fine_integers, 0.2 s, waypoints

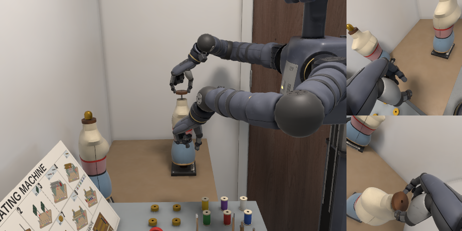R 491 -236 369, 0 -21 -98, 100 -1 0, 27, tips 15 18 124, 15 74 125, 6 45 63, -10 42 56, -22 42 51. L 460 121 262, -15 -21 -97, -82 57 0, 10, tips 14 -29 124, 15 -66 126, 6 -44 74, -10 -40 66, -21 -39 60. Base. Camera 488 1152 680, 3 -96 -29, -100 -2 -3
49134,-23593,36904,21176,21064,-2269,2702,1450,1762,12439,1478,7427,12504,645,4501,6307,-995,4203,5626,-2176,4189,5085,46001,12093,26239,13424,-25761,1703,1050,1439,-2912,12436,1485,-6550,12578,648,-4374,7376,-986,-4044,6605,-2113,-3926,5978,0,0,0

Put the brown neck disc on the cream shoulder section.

49103,-23599,36470,21178,21066,-2270,1175,1562,2930,12215,1677,6288,12310,645,4503,6299,-1047,4155,5690,-2123,4149,5105,46000,12095,26236,13422,-25761,1702,1037,1446,-2945,12437,1470,-6520,12570,626,-4402,7366,-989,-4047,6575,-2174,-3911,5912,5,-1,3
